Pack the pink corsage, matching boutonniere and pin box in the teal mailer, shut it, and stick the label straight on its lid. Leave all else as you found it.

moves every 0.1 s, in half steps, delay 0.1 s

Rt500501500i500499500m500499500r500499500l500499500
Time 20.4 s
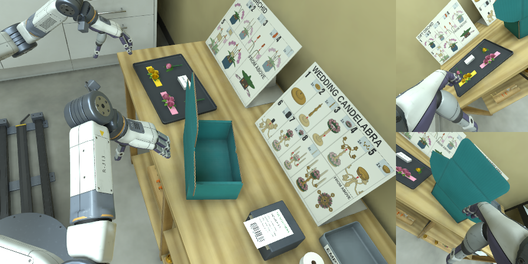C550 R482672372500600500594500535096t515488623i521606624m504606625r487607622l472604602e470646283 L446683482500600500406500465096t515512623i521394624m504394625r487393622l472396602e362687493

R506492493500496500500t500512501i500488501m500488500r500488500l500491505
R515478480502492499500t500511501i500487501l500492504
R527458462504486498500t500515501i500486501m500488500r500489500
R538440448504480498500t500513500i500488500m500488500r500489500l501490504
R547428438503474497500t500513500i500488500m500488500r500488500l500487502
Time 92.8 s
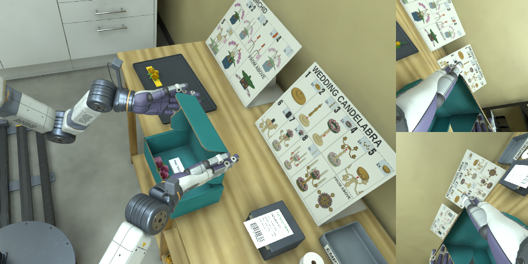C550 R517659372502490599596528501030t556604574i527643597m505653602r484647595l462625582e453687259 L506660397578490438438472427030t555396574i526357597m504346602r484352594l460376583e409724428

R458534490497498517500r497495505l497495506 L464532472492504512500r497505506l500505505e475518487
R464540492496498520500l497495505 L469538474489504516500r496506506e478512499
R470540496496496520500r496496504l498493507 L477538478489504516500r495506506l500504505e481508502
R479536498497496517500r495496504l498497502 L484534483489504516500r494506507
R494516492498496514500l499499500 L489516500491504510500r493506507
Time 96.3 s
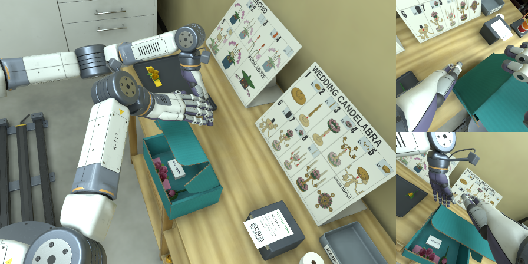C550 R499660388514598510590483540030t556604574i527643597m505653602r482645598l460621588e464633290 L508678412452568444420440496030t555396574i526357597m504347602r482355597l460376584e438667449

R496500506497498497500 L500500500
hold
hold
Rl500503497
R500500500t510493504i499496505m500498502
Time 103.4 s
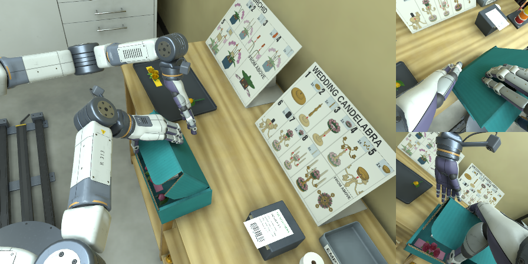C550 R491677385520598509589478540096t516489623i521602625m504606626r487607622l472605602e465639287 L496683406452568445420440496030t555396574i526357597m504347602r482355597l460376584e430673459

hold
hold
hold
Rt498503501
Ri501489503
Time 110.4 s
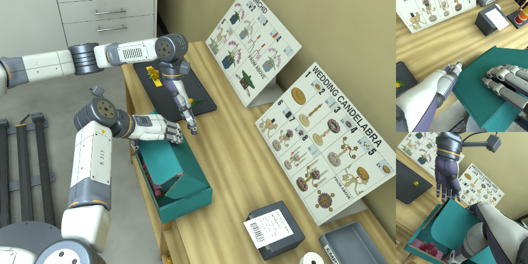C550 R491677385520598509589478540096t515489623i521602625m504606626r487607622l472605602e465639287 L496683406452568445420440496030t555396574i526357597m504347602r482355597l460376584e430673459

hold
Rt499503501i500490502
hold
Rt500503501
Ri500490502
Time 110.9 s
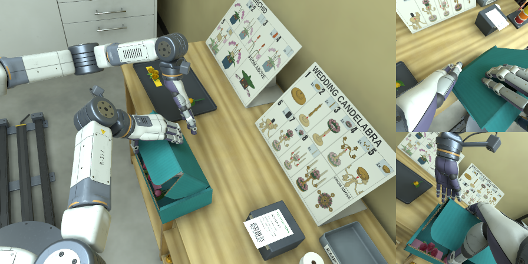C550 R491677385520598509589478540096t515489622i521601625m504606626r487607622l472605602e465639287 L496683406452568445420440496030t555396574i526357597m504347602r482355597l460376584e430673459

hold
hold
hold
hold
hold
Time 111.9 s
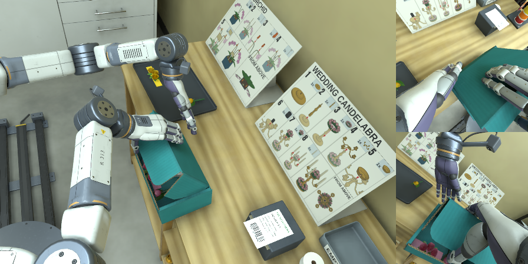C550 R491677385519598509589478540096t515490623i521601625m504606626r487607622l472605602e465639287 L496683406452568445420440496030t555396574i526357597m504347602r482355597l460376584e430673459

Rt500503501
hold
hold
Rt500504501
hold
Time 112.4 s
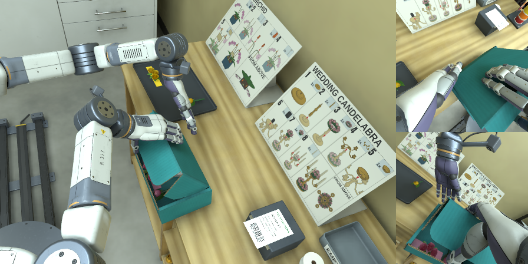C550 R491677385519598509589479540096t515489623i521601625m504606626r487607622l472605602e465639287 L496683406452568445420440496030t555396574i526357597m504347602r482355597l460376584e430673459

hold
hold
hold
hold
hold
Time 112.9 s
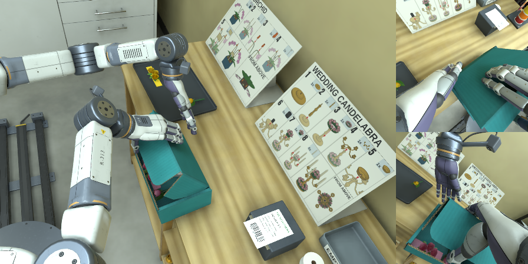C550 R491677385519598509589479540096t516490623i521601625m504606626r487607622l472605602e465639287 L496683406452568445420440496030t555396574i526357597m504347602r482355597l460376584e430673459

hold
hold
hold
hold
hold
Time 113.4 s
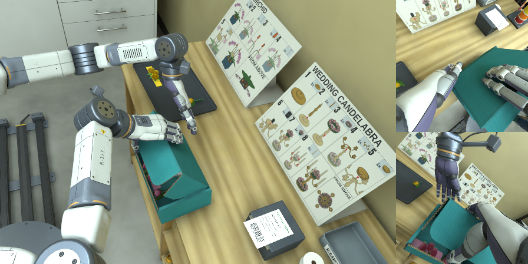C550 R491677385519598509589479540096t516490623i521601625m504606626r487607622l472605602e465639287 L496683406452568445420440496030t555396574i526357597m504347602r482355597l460376584e430673459

hold
Rt499503500
hold
Rt499503501
hold
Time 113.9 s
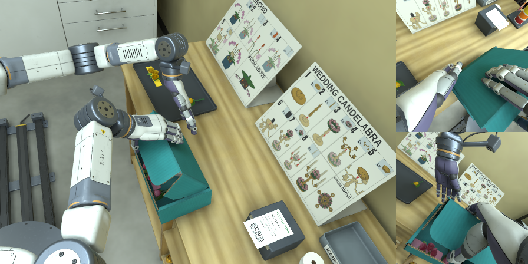C550 R491677385519598509589478540096t516491623i521600625m504606626r487607622l472605602e465639287 L496683406452568445420440496030t555396574i526357597m504347602r482355597l460376584e430673459

hold
Rt499504501
hold
hold
Rt498504501
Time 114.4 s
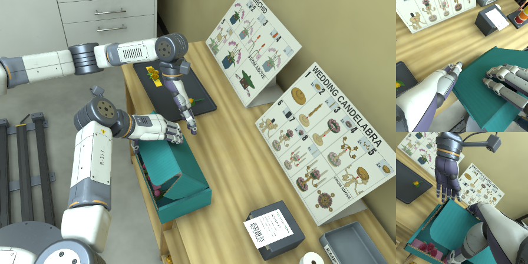C550 R491677385519598509589479540096t516489623i521600626m504606626r487607622l472605602e465639287 L496683406452568445420440496030t555396574i526357597m504347602r482355597l460376584e430673459

hold
hold
hold
Rt499504500
hold
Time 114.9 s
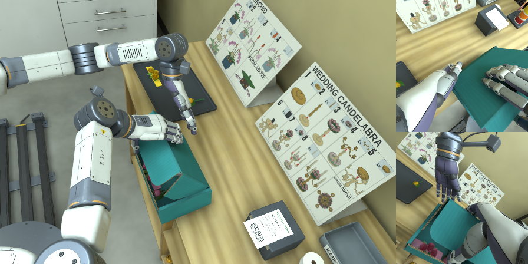C550 R491677385520598509589478540096t515489623i521600626m504606626r487607622l472605602e465639287 L496683406452568445420440496030t555396574i526357597m504347602r482355597l460376584e430673459

hold
Rt500503501
hold
hold
hold
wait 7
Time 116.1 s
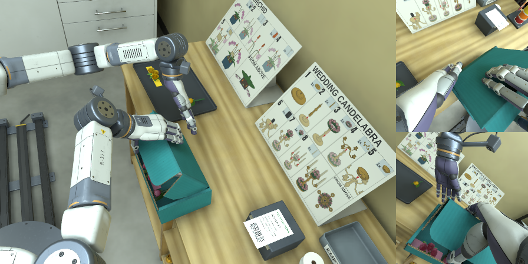C550 R491677385519598509589479540096t515490623i521600626m504606626r487607622l472605602e465639287 L496683406452568445420440496030t555396574i526357597m504347602r482355597l460376584e430673459

hold
hold
hold
hold
hold
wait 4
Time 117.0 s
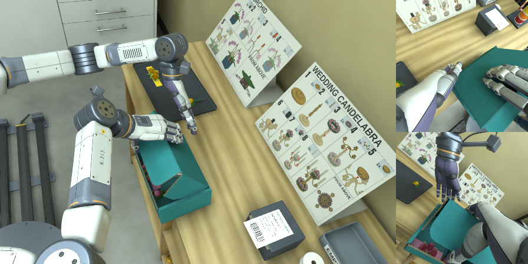C550 R491677385519598509589479540096t515490623i521600626m504606626r487607622l472605602e465639287 L496683406452568445420440496030t555396574i526357597m504347602r482355597l460376584e430673459

hold
hold
hold
hold
hold
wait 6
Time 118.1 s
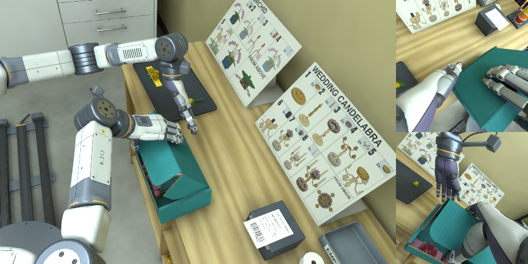C550 R491677385519598509589479540096t515490623i521600626m504606626r487607622l472605602e465639287 L496683406452568445420440496030t555396574i526357597m504347602r482355597l460376584e430673459

hold
hold
hold
L493502518498504496500
L483504540499510492500
R506500504498500505500 L471508568499514487500
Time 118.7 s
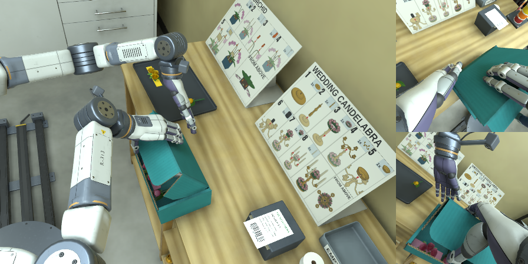C550 R491677385519598509589479540096t515490623i521600626m504606626r487607622l472605602e465639287 L494683410452569446418442499030t555396574i526357597m504347602r482355597l460376584e427673461

R513498505497500508500 L462510583497518484500
R517498508496498511500 L451516586497522479500e426510559
R517498508496498511500 L439518575497526477500
R516498506496500511500i500491502 L427522548498528475500
R518498505498500510500i500491502 L419528521497528473500
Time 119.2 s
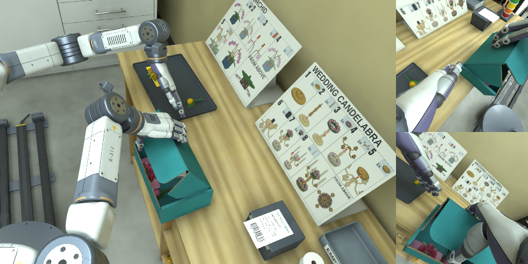C550 R494677386512599507590486541096t515490623i521599626m504606626r487607622l472605602e465639289 L483687428455576453411457516030t555396574i526357597m504346602r482355597l460376584e413676472

R518498505498500510500 L415530501497528473500
R517498503497500508500i500493502 L413530493497528473500
R510500502i499494501 L414532488495528474500
R504502500499500503500t500503501 L415534487496530476500
Ri499496501 L421536485498530475500
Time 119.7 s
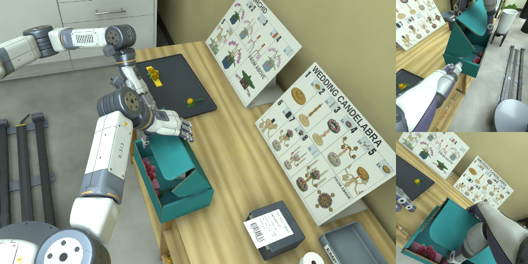C550 R497676388507600505591492541096t515490623i521597627m504606626r487607622l472605602e466639292 L460695428464585461411480540030t555396574i526357597m504347602r482355597l460376584e387679483

Ri500498500 L426538482497528473500
Rt501505501i500501500 L431540478495528474500
Rt501504501i500502499 L439544477495528474500
Ri500503499 L451548474497528473500
Rt500502500i500504499 L459550468498528475500
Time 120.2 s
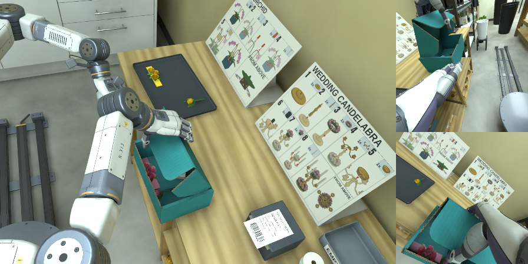C550 R497676387506600505591492541096t516490623i521599626m504606626r487607622l472605602e466639291 L442707422478592467424504564030t555396574i526357597m504346602r482355597l460376584e362663489

Ri499505498 L472552451496528476500
Ri499505498 L487550436496526476500e512560492
R503502501i500505498 L515540421496520482500e538616481
L539528410499512487500e565642464
Ri501506498 L555520403499508494500e586636453
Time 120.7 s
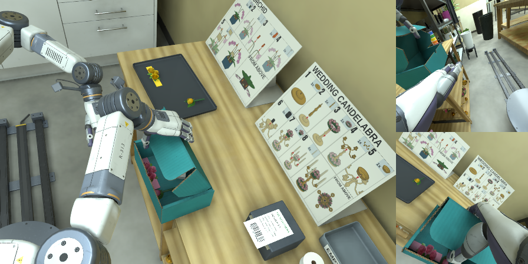C550 R497676387506600505591493541096t516491623i520601626m504606626r487607622l472605602e466639292 L441718407487594468439518577030t555396574i526357597m504347602r482355597l460376584e364673488

Ri501507498 L558516404500506496500e592608446
Ri500505498 L555514407499506494500
Ri500502499 L548514417
Rt499501500 L542510433500502496500
L538504448
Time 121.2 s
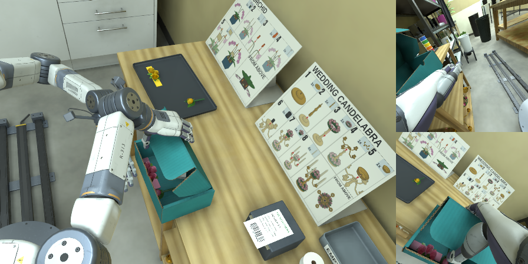C550 R497677387506600505591493541096t516491623i521606624m504606626r487607622l472605602e466639292 L454722383490594469444521580030t555396574i526357597m504347602r482355597l460376584e387700473

L532502459
L527500468
L517500484
hold
L500500500
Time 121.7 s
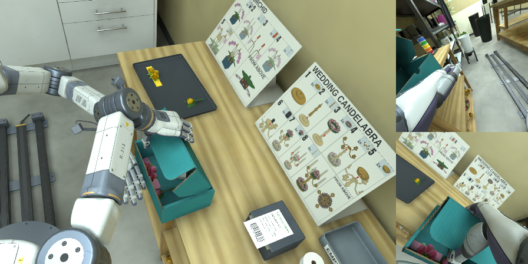C550 R497677387506600505591493541096t515492622i521606624m504606626r487607622l472605602e466639292 L461722375490595469444521580030t555396574i526357597m504347602r482355597l460376584e397705465

hold
hold
Rt501500501
hold
hold
hold
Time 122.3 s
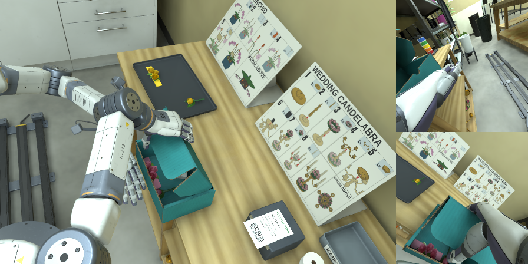C550 R497677387506600505591493541096t515490623i521606624m504606626r487607622l472605602e466639292 L461722375491595469444521580030t555396574i526357597m504347602r482355597l460376584e397705465

hold
Rt500501500
hold
hold
Rt500501500
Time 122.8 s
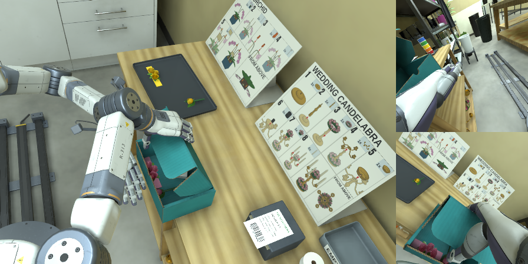C550 R497677387506600505591493541096t516491623i521606624m504606626r487607622l472605602e466639292 L461722375491595469444521580030t555396574i526357597m504347602r482355597l460376584e397705465

Rt500501500
hold
hold
hold
hold
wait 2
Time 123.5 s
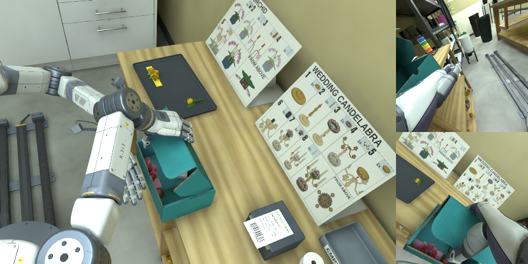C550 R497677387506600505591493541096t516491623i521606624m504606626r487607622l472605602e466639292 L461722375491595469444521580030t555396574i526357597m504347602r482355597l460376584e397705465

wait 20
Rt499501500
hold
hold
hold
hold
Rt500501500
hold
hold
hold
hold
hold
Rt501500501
hold
hold
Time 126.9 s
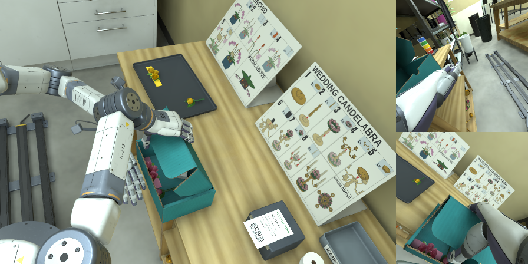C550 R497677387506600505591493541096t516491623i521606624m504606626r487607622l472605602e466639292 L461722375491595469444521580030t555396574i526357597m504347602r482355597l460376584e397705465

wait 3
Rt500502500
hold
hold
Rm500499499
hold
hold
Rm500499500
hold
hold
Rt499501500m500499501
hold
hold
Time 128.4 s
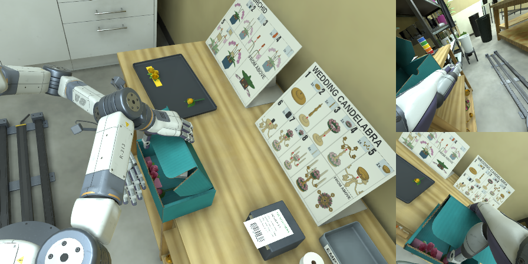C550 R497677387506600505591493541096t515492623i521606624m504606625r487607622l472605602e466639292 L461722375491595469444521580030t555396574i526357597m504347602r482355597l460376584e397705465

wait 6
Rt501500500
hold
hold
L508500503
L514500507
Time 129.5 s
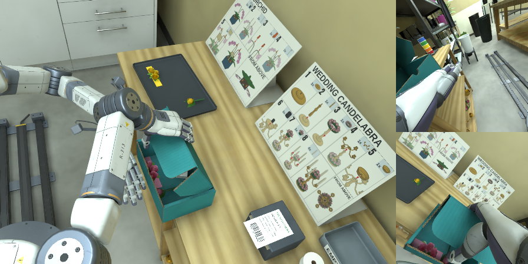C550 R497676387506600505591493541096t516491623i521606624m504606625r487607622l472605602e466639292 L461722375491595469444521580030t555396574i526357597m504347602r482355597l460376584e398705465

L519500509
R503500501 L519500509
R513500505 L524500509
R525502511t500501500 L528500514l499500500
R531502515 L533500516
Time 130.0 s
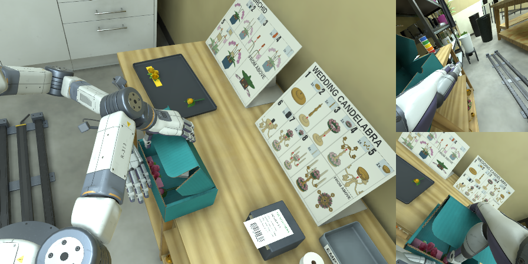C550 R499676388506600505591493541096t516491623i521606624m504607625r487607622l472605602e466639292 L466722377491595469445521581030t555396574i526357597m504347602r482355597l461376584e399705464

R531502515 L533500516l498501500
R531502515 L533502516l498502501
R533502514t499501501 L533502516l498501500
R531502515i500499501 L535500515l498501500
R531500515e498496521 L533500516
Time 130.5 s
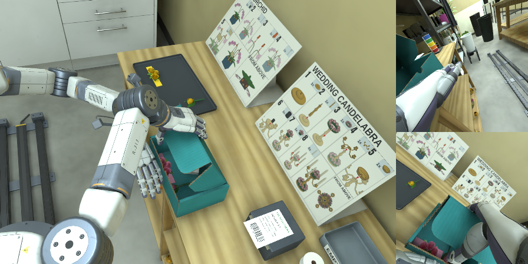C550 R507677392506600505591493541096t516491623i521607623m504607625r487607622l472605602e466641297 L475722381491595469445521581030t555396574i526357597m504347602r482355597l460378585e403704463

R530500513i500498501 L531500515
R525500511m500497501 L527500512l499499499
R516502506i500497501 L518500507
Rm500496501
Rt500502500i500497501
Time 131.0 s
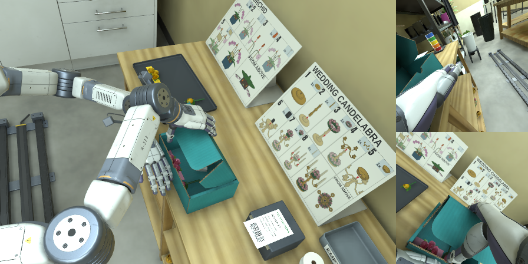C550 R513677394506600505591492541096t515490623i521607624m504608625r487607622l472605602e465641302 L481722384491595469445521581030t555396574i526357597m504347602r482355597l460378585e407703461

R498500501498500501500i500496501 Ll499500500
Rm500495500
hold
Ll499500500
Rt501501500i500496501
hold
Ri500494502m500495501 Ll500500501
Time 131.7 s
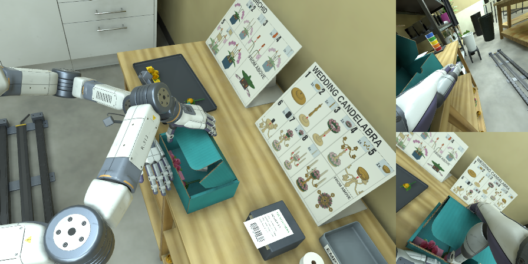C550 R513676394506600504591493542096t516491622i521606624m504607625r487607622l472605602e465640302 L481722384491595469445521580030t555396574i526357597m504347602r482355597l460378585e407703461

Ri500492503
Ri500490503
Rt500501501
Ll500503503
Rt500502501i499491502 Ll499500499
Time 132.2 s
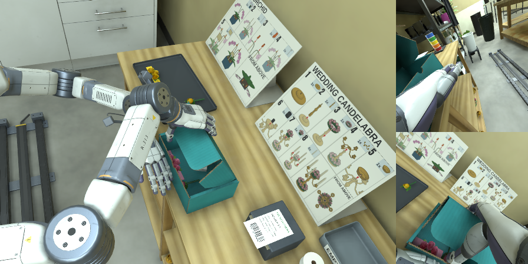C550 R513676395506600505591493542096t516489622i521604625m504605625r487607622l472605602e465640302 L481722384491595469445521580030t555396574i526357597m504347602r482355597l461378586e407703461

Ri499490502
Ll498497496
Ri499489503
Ri499487503m500498500
Ll498498498
Ri499488503
Rm499498501
Rt500503501 Ll499501500
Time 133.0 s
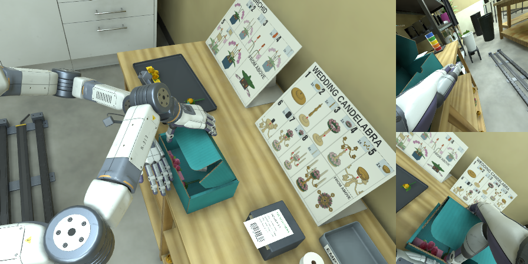C550 R513676395506600505591492542096t516489622i521604625m504606625r487607622l472605602e465640302 L481722384491595469445521581030t555396574i526357597m504347602r482355597l460377585e407703461

Ll499501501
Rm500498500 Ll498500499
Ll498498497
hold
Rm500499500 Ll498498497
Rt500504501
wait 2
R497492497
R492478497
